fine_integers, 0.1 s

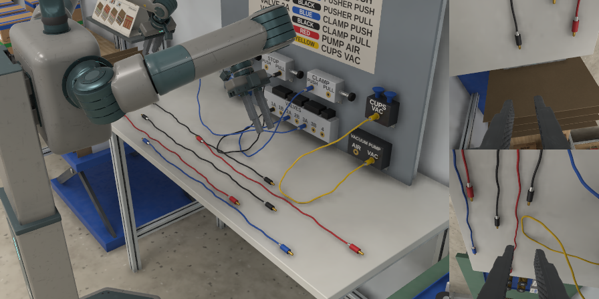R 564 -190 192, 4 -58 -81, 100 9 -1, 30. L 506 507 229, -5 58 -82, -100 -9 0, 30. Base. Camera -260 -1380 979, 43 75 -51, 86 -51 -3
56375,-19005,19250,17738,19435,-5761,3027,50588,50703,22928,-19599,17950,6261,3028,0,0,0

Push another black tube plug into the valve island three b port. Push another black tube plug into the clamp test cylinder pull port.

56366,-19096,14038,17755,19458,-5689,3027,50476,50555,16436,-19597,17980,6180,3028,-1,7,-3
